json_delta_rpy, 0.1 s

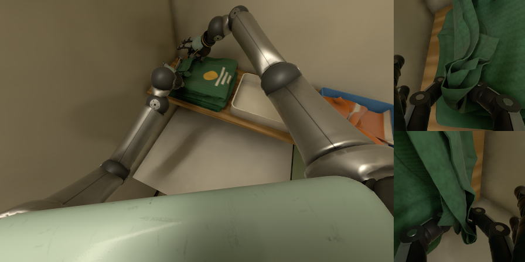R 841 -63 1231, 53 40 -75, 39 67 63, 1, tips 0 -11 146, 23 78 145, 0 7 148, -23 78 145. L 679 30 1227, 79 -11 -60, -45 -76 -46, 1, tips 0 13 145, 23 -78 145, 0 -6 148, -23 -78 145. Base. Head -6 59. Camera 124 -8 1653, 51 -6 -86, -11 -99 0

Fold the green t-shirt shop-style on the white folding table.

{"right": {"position": {"x": -0.7, "y": -0.3, "z": -1.0}, "grip": 0.00}, "left": {"position": {"x": 0.4, "y": -0.5, "z": 0.2}, "grip": 0.00}}
